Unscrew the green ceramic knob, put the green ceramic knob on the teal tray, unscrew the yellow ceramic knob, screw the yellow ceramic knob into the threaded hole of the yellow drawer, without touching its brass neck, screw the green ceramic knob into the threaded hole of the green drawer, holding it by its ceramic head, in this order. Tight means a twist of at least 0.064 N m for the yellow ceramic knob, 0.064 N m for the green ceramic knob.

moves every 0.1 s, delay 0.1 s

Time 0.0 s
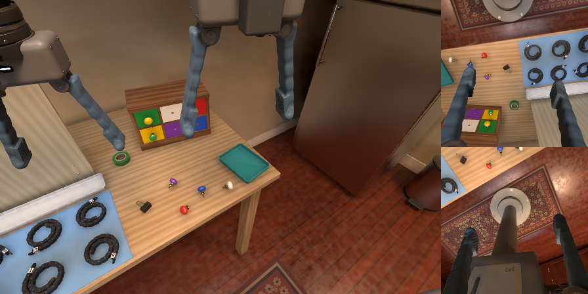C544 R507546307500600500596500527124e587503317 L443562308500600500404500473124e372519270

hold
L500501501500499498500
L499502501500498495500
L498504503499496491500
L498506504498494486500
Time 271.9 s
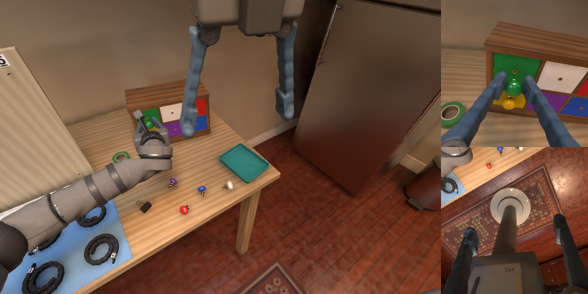C544 R507546307500600500596500527124e587503317 L437618401465523591593500536025e398601285

L501498500514501506500
L500499500510500504500
L500499500506500502500
hold
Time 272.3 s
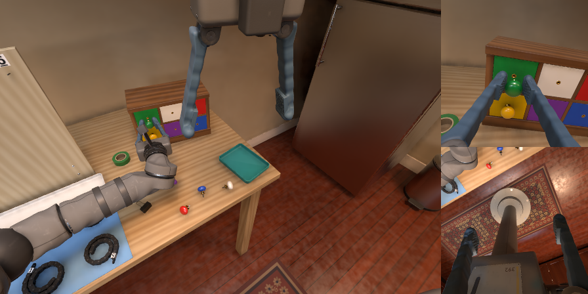C544 R507546307500600500596500526124e587503317 L437617401465502594594500535025e400604283

hold
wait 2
L500500501
L499500502499500500500
L499500505498500499500
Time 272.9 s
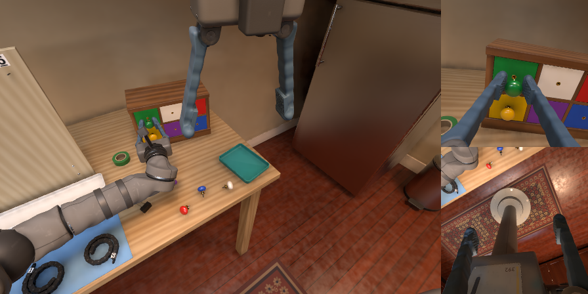C544 R507546307500600500596500527124e587503317 L437617401465500594594500535025e400604283

L498500506
L498500506498500499500
L498500506
L498499505
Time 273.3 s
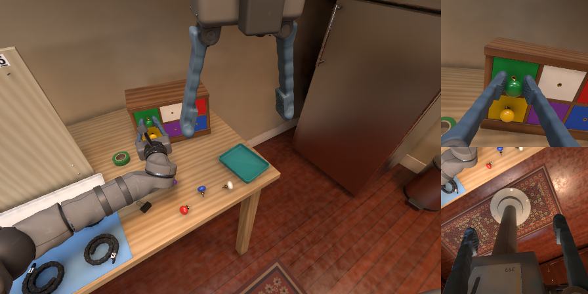C544 R507546307500600500596500527124e587503317 L436618403465502594594500535025e400604284

L498500504
L499500503
L498500503
L498500503500499500490
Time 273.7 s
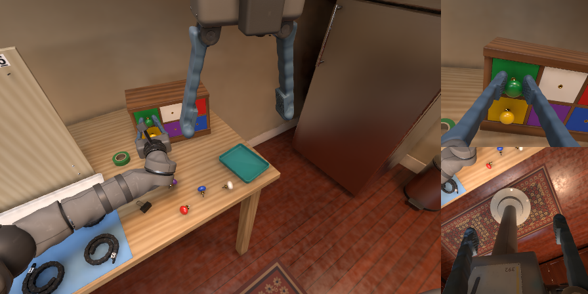C544 R507546307500600500596500527124e587503317 L436617404465503594594500535025e400603285

L498500503
hold
hold
hold
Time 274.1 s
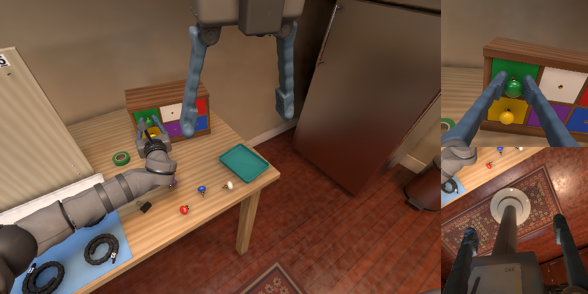C544 R507546307500600500596500527124e587503317 L436617404464503593593500536024e401603285

hold
hold
L499500501
L500500499
L500500498
L500499498
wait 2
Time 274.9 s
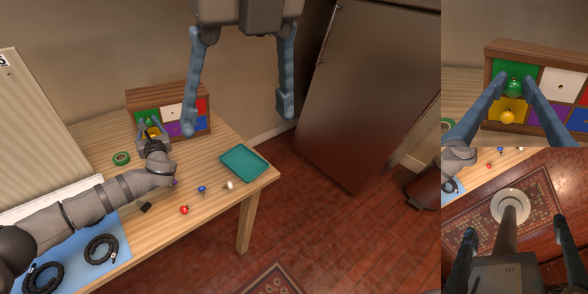C544 R507546307500600500596500527124e587503317 L436617404464503593593500536024e401603284

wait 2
L499500501
L499500502
L499500503
L499500503
